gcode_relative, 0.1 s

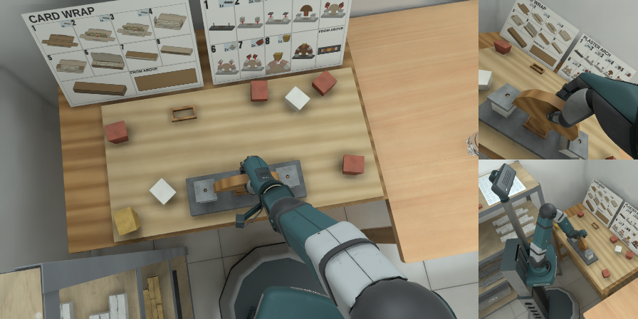R 350 326 179, -9 18 -98, 86 50 2, 18, tips 16 29 124, 21 62 125, 4 63 125. Base. Camera 199 297 1087, 21 7 -98, 35 -94 1

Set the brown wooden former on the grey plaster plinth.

G91 G1 X-0.2 Y-0.1 Z-1.4 A0.0 B0.0 C0.0 S3.9
M100 (thumb) -0.6 -5.0 2.0
M100 (index) 1.0 2.5 0.3
M100 (middle) -0.4 2.6 0.9
